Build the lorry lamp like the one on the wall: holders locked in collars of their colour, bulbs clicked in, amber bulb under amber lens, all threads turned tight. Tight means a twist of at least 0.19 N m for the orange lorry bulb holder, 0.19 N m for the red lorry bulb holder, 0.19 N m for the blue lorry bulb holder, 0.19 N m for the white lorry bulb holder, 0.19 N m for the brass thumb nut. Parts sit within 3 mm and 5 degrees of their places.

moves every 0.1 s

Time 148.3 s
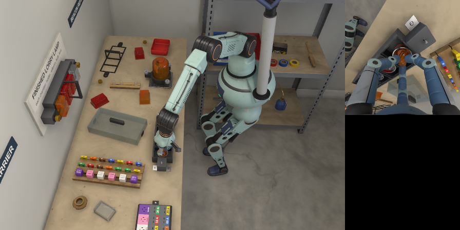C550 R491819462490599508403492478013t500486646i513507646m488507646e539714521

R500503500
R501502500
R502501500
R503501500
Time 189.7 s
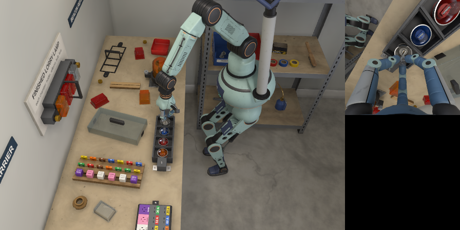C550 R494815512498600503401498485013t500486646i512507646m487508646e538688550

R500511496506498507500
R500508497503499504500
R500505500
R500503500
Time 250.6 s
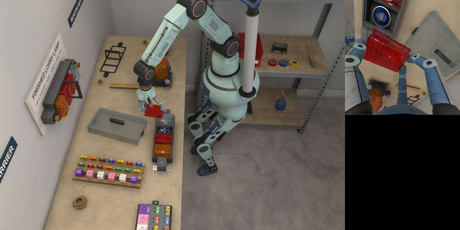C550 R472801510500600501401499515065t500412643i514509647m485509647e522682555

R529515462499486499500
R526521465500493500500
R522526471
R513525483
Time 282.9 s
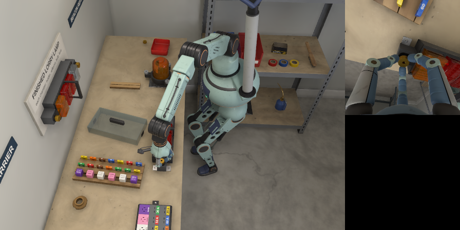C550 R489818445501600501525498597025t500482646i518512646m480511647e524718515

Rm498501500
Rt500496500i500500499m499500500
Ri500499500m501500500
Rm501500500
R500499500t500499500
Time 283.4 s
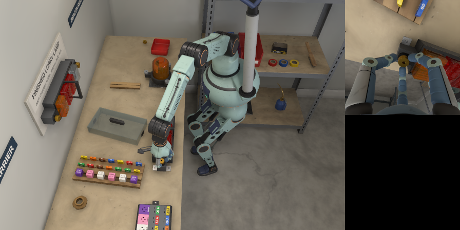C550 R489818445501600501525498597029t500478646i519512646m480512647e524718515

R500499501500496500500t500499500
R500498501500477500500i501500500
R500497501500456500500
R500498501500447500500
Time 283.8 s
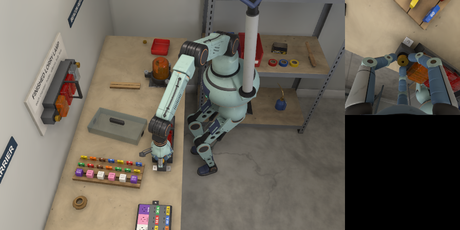C550 R489817446501600501491499600030t500477646i520512646m480512647e524717515

R500499501499444500500
R500500501499444500500
R500500501500444499500
R500501501500445499500
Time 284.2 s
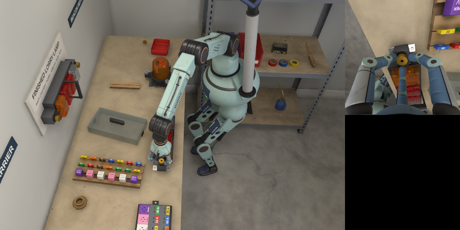C550 R489817446500600500420500560030t500477646i520512646m480512647e524716516

R500501500500444500500
R500500500500444500500
R500500500500444500500
R500500500500444500500
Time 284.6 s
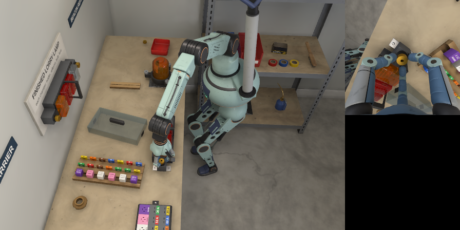C550 R489817446500600500402500482030t500477646i520512646m480512647e524716516

R500500500501444500500
R500500500501444500500
R500500500500443500500
R500500500500443500500
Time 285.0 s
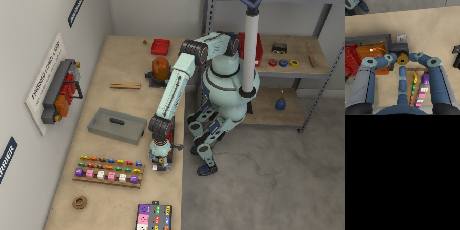C550 R489817446500600500448500415030t500477646i520512646m480512647e524716516

R500500500501445500500
R500500500501445500500
R500500500500444500500
R500500500500445500500
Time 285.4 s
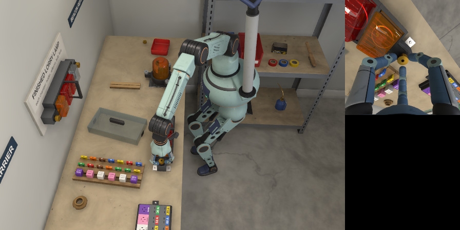C550 R489817446500600500518500402030t500477646i520512646m480512647e524716516

R500500500500444500500
R500500500501444500500
R500500500501444500500
R500500500500444500500
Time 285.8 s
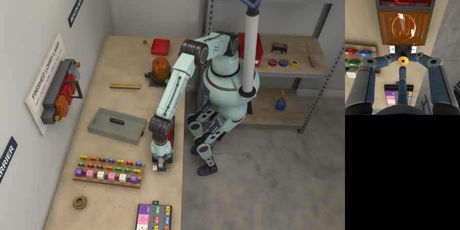C550 R489817446500600500590500456030t500477646i520512646m480512647e524716516

R500500500500444500500
R500501500500445500500
R501503500500445500500
R500504500500444500500
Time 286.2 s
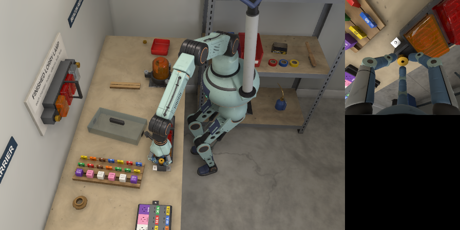C550 R489818446500600500593500537030t500477646i520512646m480512647e524716516

R500503500501447500500
R500502500500467500500
R500501500500489500500
Ri501499501
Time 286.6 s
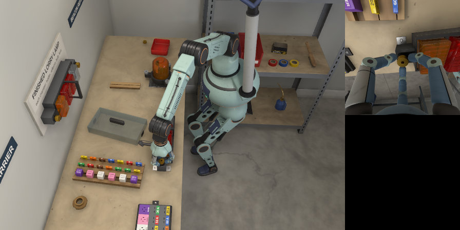C550 R489818446500600500563500577030t500477646i520512646m480512647e524716515

hold
Rt500505500i497498501m504497500
Ri495498500
Rt500505500i494497500m505497500
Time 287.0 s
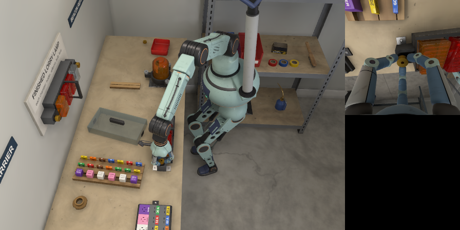C550 R489818446500600500563499577024t500481647i517510647m483510647e524717515

Rt500499500i494497499m501499499
Rt500503499i496498498m505497498
Rt500509496i490494494m511493494
Rt500512495i486492492m515491492
hold
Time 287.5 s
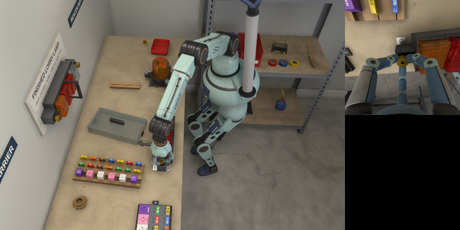C550 R489819446500600500563499577020t500482646i515509647m484510647e524717515

R500499500500504500500
R500499500500525500500
R500500500499547500500
R500500500499558500500t500511495i486492492m515491492
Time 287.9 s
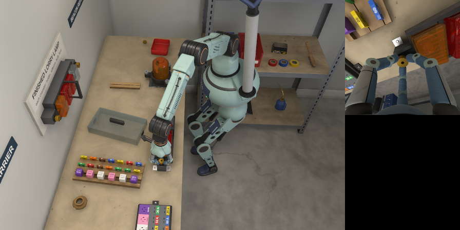C550 R489818446500600500591500540020t500482646i516508647m484510647e524716516

R500499500500560500500t500512494i484492491m516489491
R500500500500560500500t500511495i485493492m514490492
R500499500500560500500t500512494i483492491m516489491
R500499500500561500500t500513494i482490490m518488490
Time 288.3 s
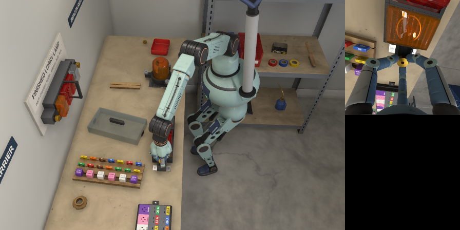C550 R489819446501600500588500453020t500482646i515509647m484510646e524716515

R499499500500560500500t500514493i481490489m519488489
R499499500500560500500
R499499500499560500500m518488489
R499499500499560501500
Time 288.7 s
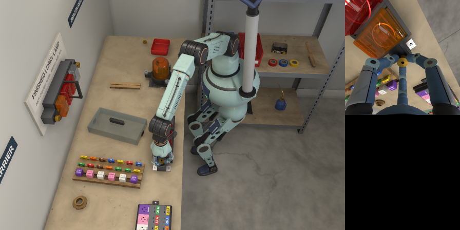C550 R489819446501600500519500402020t500482646i516509647m485509646e524716516

R499499500500561500500
R499499500500561500500
R499499500500560500500
R499499500500560500500
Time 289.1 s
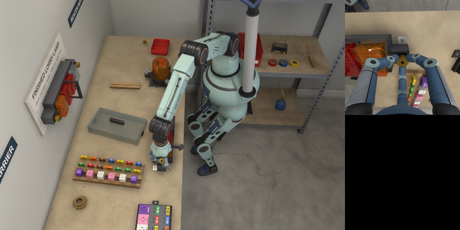C550 R489819446501600500435501424020t500482646i516508647m485509646e524716515

R499499500500560500500
R499499500499561501500
R499499500499561501500
R499499501500560500500
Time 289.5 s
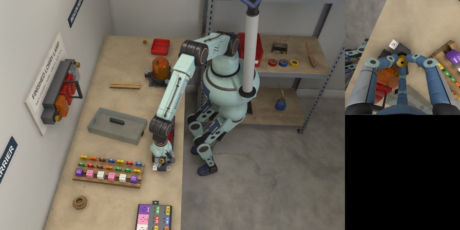C550 R489819446500600500400500503020t500482646i515508646m484509646e524716515

R499499501500560500500
R500499500500561500500
R500499500499560500500
R500499501499559501500t500513494i484492491m515490491
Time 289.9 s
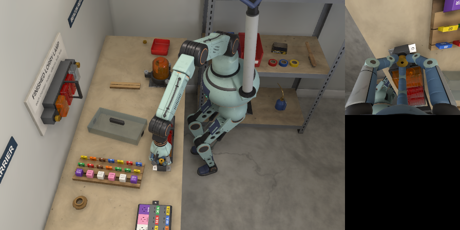C550 R489819446501600500441501580020t500482646i515508646m484509646e524717515

R500499501500560501500t500511495i486493493m513491493
R500499500500560500500t500513494i484492491m515490491
R500499500500556500500t500514493i482491490m517489490
R500499500500535500500t500515493i481490489m519489489
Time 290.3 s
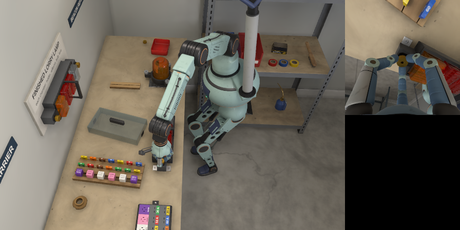C550 R489819446500600500519500598020t500482646i515509646m484509647e524717515

hold
Rt500512494i484492491m516490491
Rt500510495i487493493m513491493
hold
hold
R500498500m513492493
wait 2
Rt500508496i489494494m511493494
R500498500t500503499i496498498m504498498
Rt500499500i501501500m499501500
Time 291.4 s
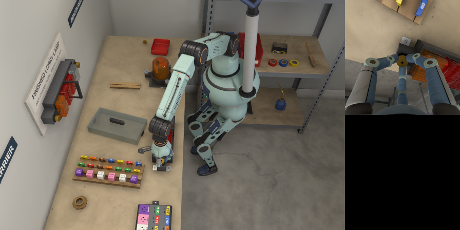C550 R489819446500600500523500597021t500481646i515509647m483509647e524717515

R500498500t500497500i503502500m497501500
Rt500496500m497501500
Ri502501500
Rt500499500i502501500m499501500
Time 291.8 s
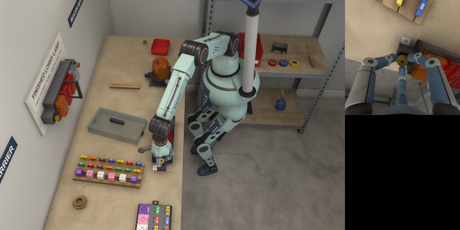C550 R489818446500600500523500597029t500477646i519511647m480511647e524716515

Ri502501500
hold
R500499500
R500498500500497500500t500499500
R500497500500477500500
R500497500500456500500
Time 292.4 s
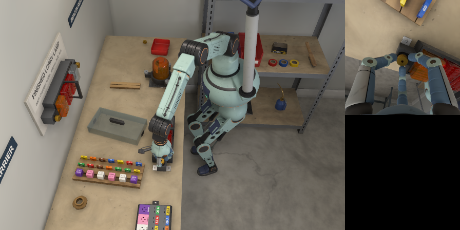C550 R489817446500600500509500600030t500477646i520512647m480511647e524716516

R500498500500446500500
R500499500500445500500
R500500500500445500500
R500500500500444500500
